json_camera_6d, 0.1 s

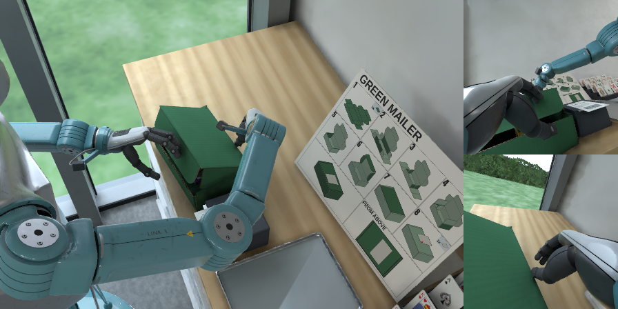R 19 -41 1320, -39 44 81, 35 -74 57, 16, tips 14 33 124, 21 64 125, 4 64 125. L -151 22 1218, 74 64 19, -66 67 34, 60, tips 16 -9 124, 21 -84 125, 5 -83 125. Base. Camera 1908, -1 -62 -79
{"right": {"position": [0.019, -0.041, 1.320], "rotation": [-0.852, -0.507, -0.131, 0.352, -0.740, 0.573], "gripper": 0.016, "thumb": [0.014, 0.033, 0.124], "index": [0.021, 0.064, 0.125], "middle": [0.004, 0.064, 0.125]}, "left": {"position": [-0.151, 0.022, 1.218], "rotation": [-0.091, 0.380, -0.921, -0.663, 0.667, 0.341], "gripper": 0.060, "thumb": [0.016, -0.009, 0.124], "index": [0.021, -0.084, 0.125], "middle": [0.005, -0.083, 0.125]}, "base": [0.000, 0.000, 0.000]}

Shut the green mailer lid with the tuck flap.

{"right": {"position": [0.015, -0.038, 1.321], "rotation": [-0.851, -0.509, -0.132, 0.351, -0.737, 0.577], "gripper": 0.030, "thumb": [0.019, 0.018, 0.126], "index": [0.021, 0.064, 0.125], "middle": [0.004, 0.065, 0.125]}, "left": {"position": [-0.150, 0.022, 1.219], "rotation": [-0.087, 0.378, -0.922, -0.666, 0.666, 0.336], "gripper": 0.062, "thumb": [0.016, -0.009, 0.124], "index": [0.021, -0.084, 0.125], "middle": [0.003, -0.089, 0.126]}, "base": [0.000, 0.000, 0.000]}
